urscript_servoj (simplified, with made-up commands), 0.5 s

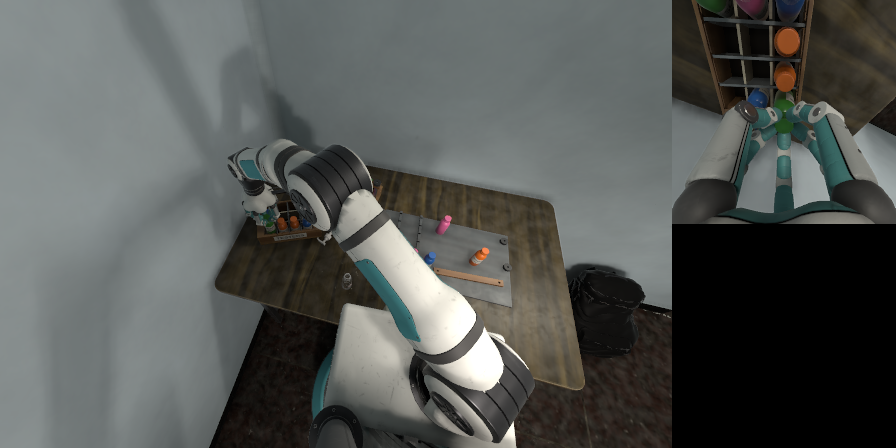R joints -54 58 69 0 52 -96, 453 537 140, -1 0 -100, -86 51 0, 18, tips 0 -18 146, 17 -6 146, 10 14 146, -9 13 146, -16 -5 146. Torso joints 742. Base. Camera 9 204 923, 51 10 -86, 20 -98 0
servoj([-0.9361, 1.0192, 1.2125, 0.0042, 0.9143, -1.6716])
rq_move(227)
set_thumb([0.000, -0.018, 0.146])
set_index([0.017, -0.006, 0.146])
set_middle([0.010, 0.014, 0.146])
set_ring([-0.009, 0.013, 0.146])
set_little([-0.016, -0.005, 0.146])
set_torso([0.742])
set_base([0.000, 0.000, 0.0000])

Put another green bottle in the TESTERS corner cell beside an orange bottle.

servoj([-0.9372, 1.0783, 1.1965, -0.0029, 0.8637, -1.6660])
rq_move(250)
set_thumb([0.000, -0.006, 0.140])
set_index([0.001, -0.001, 0.136])
set_middle([0.000, -0.001, 0.136])
set_ring([0.000, 0.001, 0.138])
set_little([0.001, 0.000, 0.136])
set_base([0.000, 0.000, 0.0001])
